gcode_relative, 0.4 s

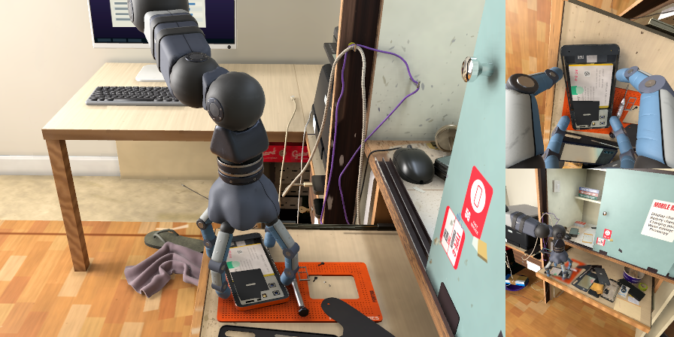R 166 257 23, -3 5 -100, 9 100 5, 109, tips 0 -63 147, 61 1 147, 1 62 147, -61 -1 147. Base. Camera 669 509 488, -79 -38 -48, -44 90 0

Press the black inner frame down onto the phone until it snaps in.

G91 G1 X-4.5 Y-3.7 Z4.1 A-2.4 B-1.6 C0.6 S108.8
